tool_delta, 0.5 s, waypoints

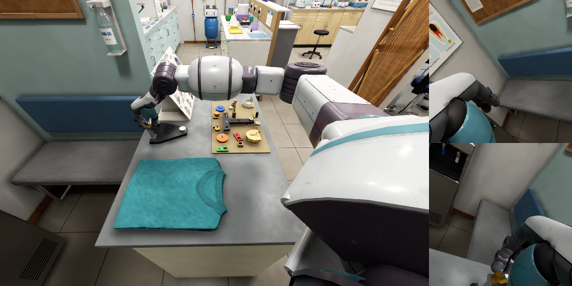R -291 461 565, -4 100 2, -96 -5 27, 16, tips 22 39 153, 34 74 154, 9 77 154. L -562 102 207, 0 100 0, 73 1 -68, 119, tips 22 14 152, 30 -130 154, 6 -130 154. Base. Head -47 45. Camera 569, 0 71 70, 100 0 0

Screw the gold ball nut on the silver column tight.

R500500499499499517484t503527490i498487495m499487494 L500500500 B500500500
